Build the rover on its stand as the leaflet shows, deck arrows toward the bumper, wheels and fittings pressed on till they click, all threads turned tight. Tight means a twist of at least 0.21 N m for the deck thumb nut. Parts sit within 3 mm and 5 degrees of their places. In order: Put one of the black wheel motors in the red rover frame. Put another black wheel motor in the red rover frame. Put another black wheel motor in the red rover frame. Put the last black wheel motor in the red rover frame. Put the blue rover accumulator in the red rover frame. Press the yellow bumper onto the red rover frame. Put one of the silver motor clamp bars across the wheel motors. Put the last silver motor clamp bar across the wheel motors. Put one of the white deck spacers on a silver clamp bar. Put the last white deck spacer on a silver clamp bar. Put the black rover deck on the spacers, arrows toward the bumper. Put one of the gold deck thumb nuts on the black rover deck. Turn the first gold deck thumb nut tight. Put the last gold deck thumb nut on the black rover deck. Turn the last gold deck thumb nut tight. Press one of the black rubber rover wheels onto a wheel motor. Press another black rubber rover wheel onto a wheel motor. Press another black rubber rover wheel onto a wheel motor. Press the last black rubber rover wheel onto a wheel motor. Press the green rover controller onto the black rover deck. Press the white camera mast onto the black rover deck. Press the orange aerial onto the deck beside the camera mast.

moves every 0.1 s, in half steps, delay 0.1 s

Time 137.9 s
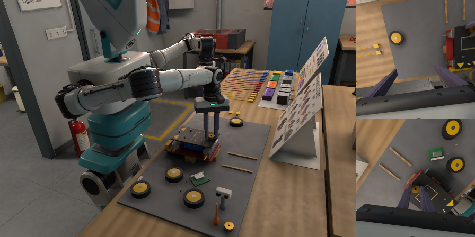C528 R529640470500600500400500510026e477559418 L530625535500600500457500410128e513569607

R500502500499610498500e496476511
R500502500500610500500
R500502500500610500500
R500502500500610500500
R498502501500610500500e494474516
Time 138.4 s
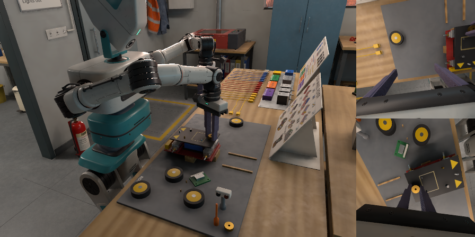C528 R529640470500600500459500591026e476554420 L530625535500600500457500410128e513569607

R498502501500610500500
R498502501500608500500
R498502501500608500500
R498502501500610500500
R498502501500610500500
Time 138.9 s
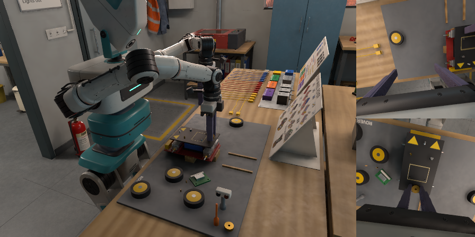C528 R529640470500600500557500582026e474547425 L530625535500600500457500410128e513569607

R498502501500610500500
R499502503500610500500
R499502503500610500500e497488517
R499502503500610500500
R499502503500602500500
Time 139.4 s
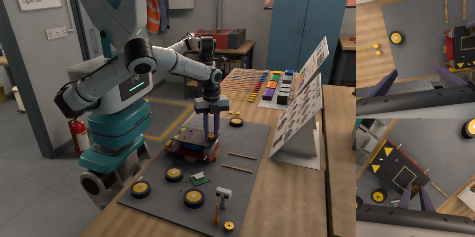C528 R529640470500600500600500491026e472542431 L530625535500600500457500410128e513569607

R501502502500562500500
R501500502500522500500
hold
hold
R501502502500498500510
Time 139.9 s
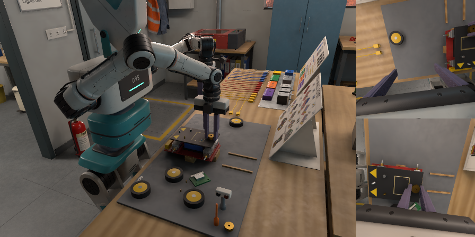C528 R529640470500600500589500454026e472541433 L530625535500600500457500410128e513569607

R501502502500500500507
hold
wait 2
R500500500500498500500
R499498498500492500500
R499500498500456500500
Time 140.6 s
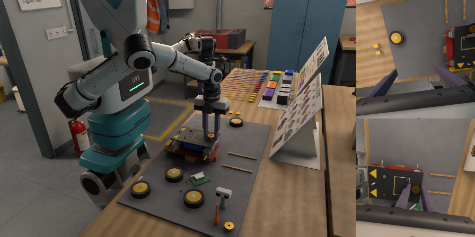C528 R529640470500600500589500455033e472541433 L530625535500600500457500410128e513569607

R500500500500416500500
R500500500500398500500
R502500499500396500500
R500500500500394500500
R500500500500394500500
